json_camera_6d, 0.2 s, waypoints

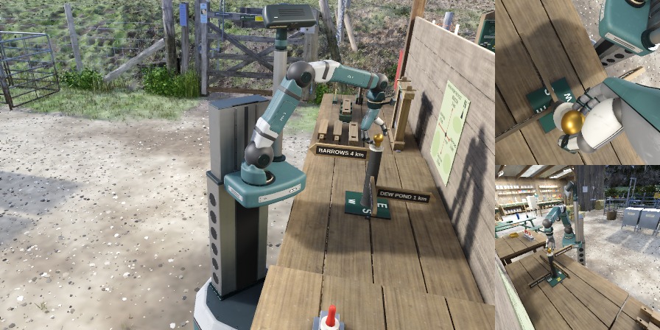R 563 -118 1577, 59 69 42, -80 57 18, 47, tips 16 16 125, 21 78 126, 4 77 125. Base. Camera 931, 1 -90 -44
{"arm": {"position": [0.563, -0.118, 1.577], "rotation": [0.117, 0.439, -0.891, -0.799, 0.574, 0.178], "gripper": 0.047, "thumb": [0.016, 0.016, 0.125], "index": [0.021, 0.078, 0.126], "middle": [0.004, 0.077, 0.125]}, "base": [0.000, 0.000, 0.000]}

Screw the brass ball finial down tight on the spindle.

{"arm": {"position": [0.562, -0.118, 1.576], "rotation": [0.118, 0.439, -0.890, -0.799, 0.575, 0.178], "gripper": 0.046, "thumb": [0.016, 0.016, 0.125], "index": [0.021, 0.078, 0.126], "middle": [0.004, 0.078, 0.125]}, "base": [0.000, 0.000, 0.000]}
